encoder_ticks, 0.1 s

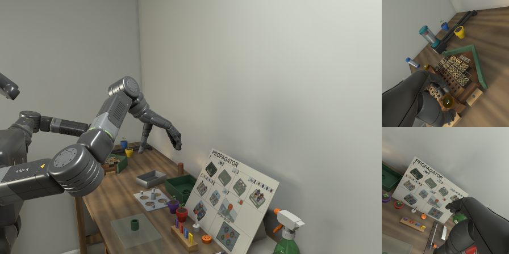R joints 108 34 -70 91 -105 96 -132, 525 -140 383, 0 0 -100, 100 9 0, 96, tips 15 -12 123, 21 106 124, 4 106 125, -13 107 122, -28 104 102. L joints 51 94 -62 103 53 -83 103, 337 627 85, 1 0 -100, -5 -100 0, 36, tips 15 -21 124, 24 -72 126, 6 -73 125, -10 -40 66, -21 -39 60. Torso joints 311. Base. Camera 343 -1151 713, 27 93 -25, 96 -28 -1
3280,2439,1253,3081,858,3136,548,96,15,-12,123,21,106,124,4,106,125,-13,107,122,-28,104,102,2626,3116,1339,3216,2646,1105,3223,36,15,-21,124,24,-72,126,6,-73,125,-10,-40,66,-21,-39,60,311,0,0,2048

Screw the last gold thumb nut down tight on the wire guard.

3281,2439,1253,3080,858,3136,548,96,15,-12,123,21,106,124,4,106,125,-13,107,122,-28,104,102,2657,2986,1389,3082,2673,843,3449,31,15,-25,124,24,-68,126,6,-69,125,-10,-40,66,-21,-39,60,311,0,0,2048
